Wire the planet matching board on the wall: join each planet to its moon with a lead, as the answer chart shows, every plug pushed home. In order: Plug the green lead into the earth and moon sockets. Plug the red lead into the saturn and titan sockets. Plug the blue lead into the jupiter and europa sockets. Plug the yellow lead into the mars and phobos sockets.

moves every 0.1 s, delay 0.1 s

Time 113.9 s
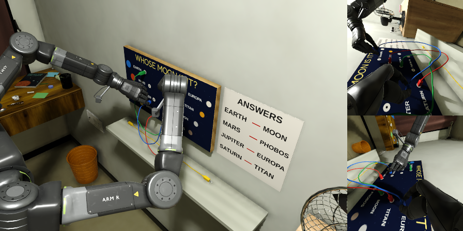C535 R504632475545570555432486572002t515535624i516559625m507545563r490543556l478542551e492642369 L471662512558570541432514572001t517464624i518442625m507455562r490457556l478458551e360594497

R502497503497501503500 L499498501500499500500
R502497504 L501498502
R502498504 L502498503
R503499503 L503499502
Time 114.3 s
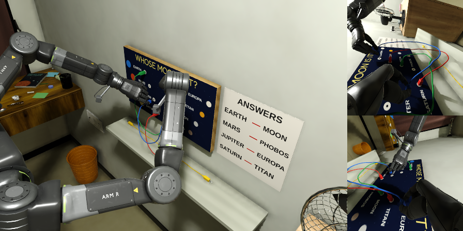C535 R505632477543573553433486573002t515535624i516559625m507545563r490543556l478542551e492640372 L471662512558570541432514572001t517464624i518442625m507455562r490457556l478458551e360594497

R504499503 L503499503
R504499503 L504499503
R503499502t500507498i501493498 L503499503
R502499501t500508497i501492497 L502498502e502502500
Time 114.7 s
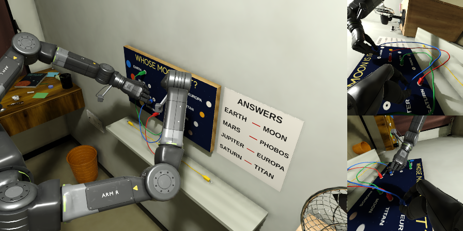C535 R507632478543573553433486573002t515535624i516559625m507545563r490543556l478542551e491640373 L473662514558570541432514572001t517464624i518442625m507455562r490457556l478458551e362594496

Rt500510497i502491497 L501499501e501503501
Rt500512496i502489496 Le501501500
Rt501514496i502488496
Rt501515495i502486495
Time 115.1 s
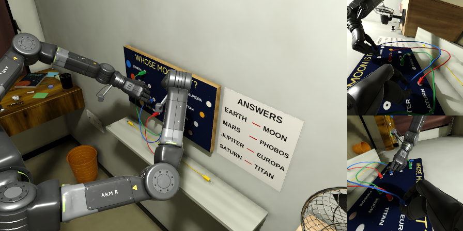C535 R507632479543573553433486573001t515535624i516558625m507545563r490543556l478542551e491640374 L473662514558570541432514572001t517464624i518442625m507455562r490457556l478458551e363595496

Rt501516494i502485494
R500499500i502484494
hold
hold
